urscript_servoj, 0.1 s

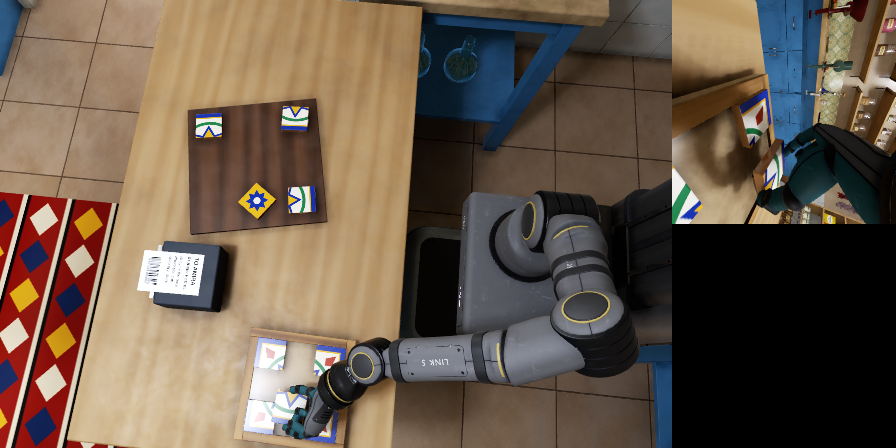R joints -91 44 -60 110 -55 -28 23, 477 355 59, 69 -5 -72, 7 100 0, 34, tips 13 7 104, 13 70 105, 5 38 52. Torso joints 523. Base. Camera 395 270 1032, 4 -26 -97, -99 -11 -1
servoj([-1.5852, 0.7625, -1.0463, 1.9133, -0.9523, -0.4959, 0.3963])
rq_move(148)
set_thumb([0.013, 0.007, 0.104])
set_index([0.013, 0.070, 0.105])
set_middle([0.005, 0.038, 0.052])
set_torso([0.523])
set_base([0.000, 0.000, 0.0000])

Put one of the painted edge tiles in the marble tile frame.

servoj([-1.5707, 0.8034, -1.0130, 1.8717, -0.9348, -0.5160, 0.3861])
rq_move(195)
set_thumb([0.013, 0.018, 0.104])
set_index([0.014, 0.059, 0.104])
